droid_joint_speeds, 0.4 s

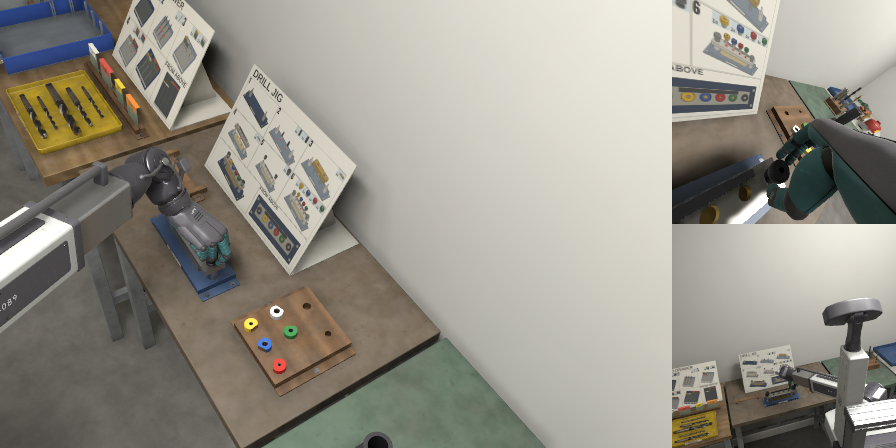R joints -41 79 116 -37 -82 97, 574 311 93, 0 0 -100, 65 -76 0, 34, tips 14 23 122, 24 72 123, 6 73 123, -8 31 77, -18 32 68. Torso joints 704. Base. Camera 361 -523 1093, 36 59 -72, 89 -44 9

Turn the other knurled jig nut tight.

[0.00, 0.00, 0.008, 0.00, -0.04, 0.05, 0.90, 0.000, 0.024, 0.000, 0.000, -0.022, -0.003, 0.000, -0.026, 0.000, 0.000, 0.000, 0.000, 0.000, -0.001, 0.004, 0.000, 0.000, 0.000, 0.000]
